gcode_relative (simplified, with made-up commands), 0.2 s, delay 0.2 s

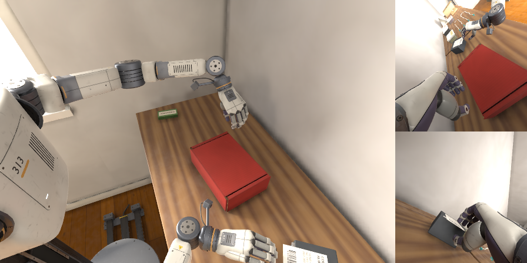R 592 -270 81, 66 -48 -58, 47 -34 82, 30, tips 15 24 124, 21 70 126, 4 69 125, -12 70 122, -27 72 109. L 692 152 189, 14 3 -99, -9 100 2, 33, tips 15 -23 124, 21 -70 125, 4 -71 125, -12 -71 122, -28 -73 109. Camera 383 -387 735, 21 69 -69, 94 -35 -6

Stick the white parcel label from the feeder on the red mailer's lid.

T1 G91 G1 X4.9 Y-3.7 Z0.1 A0.0 B0.0 C0.0 S25.2
T1 M100 (thumb) 0.0 2.2 -0.5
T1 M100 (index) 0.6 -3.4 0.8
T1 M100 (middle) 0.0 -2.3 -0.2
T1 M100 (ring) 0.0 -2.9 0.0
T1 M100 (little) 0.0 -3.5 0.3
T2 G91 G1 X-0.4 Y0.4 Z0.2 A0.0 B0.0 C0.0 S32.8
